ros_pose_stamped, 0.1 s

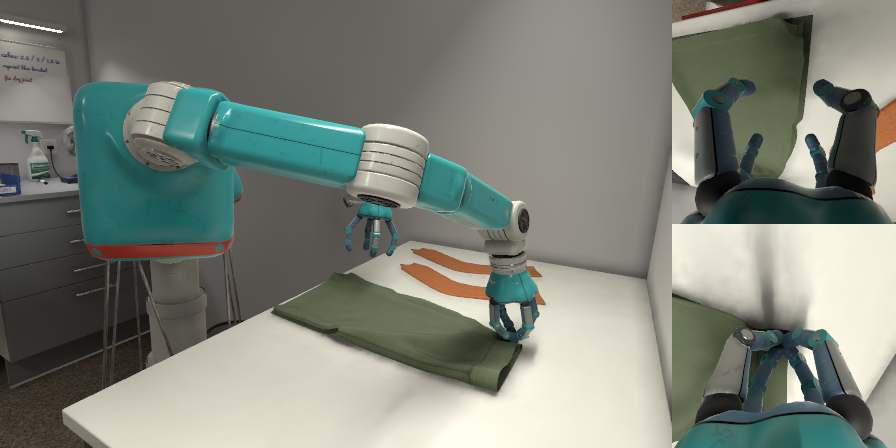R 610 -356 826, 19 -9 -98, -6 -100 7, 1, tips 0 -10 120, 7 0 118, 0 4 117, -7 0 118. L 448 -15 904, -15 -10 -98, 18 98 -13, 83, tips 0 48 124, 47 0 124, 0 -48 124, -48 0 123. Base. Camera 105 -941 1177, 26 94 -21, 96 -26 2
right_pose: {position: {x: 0.6097, y: -0.3557, z: 0.8259}, orientation: {x: 0.994, y: -0.027, z: 0.094, w: 0.040}}
right_gripper: {position: 0.0011}
right_thumb: {thumb_x: 0.0000, thumb_y: -0.0102, thumb_z: 0.1202}
right_index: {index_x: 0.0065, index_y: 0.0000, index_z: 0.1179}
right_middle: {middle_x: 0.0000, middle_y: 0.0043, middle_z: 0.1168}
right_ring: {ring_x: -0.0070, ring_y: 0.0000, ring_z: 0.1182}
left_pose: {position: {x: 0.4483, y: -0.0154, z: 0.9039}, orientation: {x: -0.095, y: -0.991, z: 0.058, w: 0.069}}
left_gripper: {position: 0.0827}
left_thumb: {thumb_x: 0.0000, thumb_y: 0.0484, thumb_z: 0.1236}
left_index: {index_x: 0.0474, index_y: 0.0000, index_z: 0.1236}
left_middle: {middle_x: 0.0000, middle_y: -0.0477, middle_z: 0.1238}
left_ring: {ring_x: -0.0476, ring_y: 0.0000, ring_z: 0.1234}
base: {forward: 0.0000, left: 0.0000, turn_left: 0.000}

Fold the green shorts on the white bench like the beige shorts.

right_pose: {position: {x: 0.6099, y: -0.3553, z: 0.8270}, orientation: {x: 0.994, y: -0.027, z: 0.094, w: 0.040}}
right_gripper: {position: 0.0116}
right_thumb: {thumb_x: 0.0000, thumb_y: -0.0198, thumb_z: 0.1212}
right_index: {index_x: 0.0170, index_y: 0.0000, index_z: 0.1204}
right_middle: {middle_x: 0.0000, middle_y: 0.0178, middle_z: 0.1204}
right_ring: {ring_x: -0.0175, ring_y: 0.0000, ring_z: 0.1207}
left_pose: {position: {x: 0.4450, y: -0.0184, z: 0.9034}, orientation: {x: -0.091, y: -0.992, z: 0.056, w: 0.066}}
left_gripper: {position: 0.1100}
left_thumb: {thumb_x: 0.0000, thumb_y: 0.0619, thumb_z: 0.1234}
left_index: {index_x: 0.0617, index_y: 0.0000, index_z: 0.1233}
left_middle: {middle_x: 0.0000, middle_y: -0.0615, middle_z: 0.1235}
left_ring: {ring_x: -0.0619, ring_y: 0.0000, ring_z: 0.1231}
